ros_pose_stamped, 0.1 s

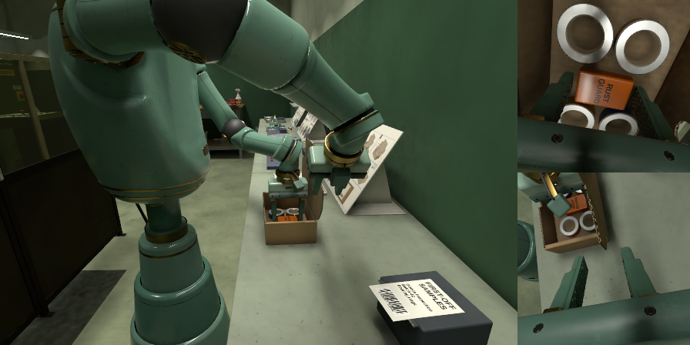R 448 -179 184, -5 59 -81, 100 3 -4, 40. L 374 -3 24, 0 0 -100, -100 -3 0, 68. Base. Camera 314 -765 419, -3 95 -31, 100 2 -3
right_pose: {position: {x: 0.4477, y: -0.1789, z: 0.1842}, orientation: {x: -0.668, y: -0.677, z: -0.201, w: 0.235}}
right_gripper: {position: 0.0400}
left_pose: {position: {x: 0.3736, y: -0.0028, z: 0.0236}, orientation: {x: 0.717, y: -0.697, z: -0.002, w: 0.001}}
left_gripper: {position: 0.0678}
base: {forward: 0.0000, left: 0.0000, turn_left: 0.000}

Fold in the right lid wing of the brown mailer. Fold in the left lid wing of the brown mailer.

right_pose: {position: {x: 0.4477, y: -0.1789, z: 0.1843}, orientation: {x: -0.669, y: -0.676, z: -0.202, w: 0.234}}
left_pose: {position: {x: 0.3733, y: -0.0022, z: 0.0292}, orientation: {x: 0.717, y: -0.697, z: -0.002, w: 0.001}}
left_gripper: {position: 0.0738}
base: {forward: 0.0000, left: -0.0001, turn_left: 0.000}
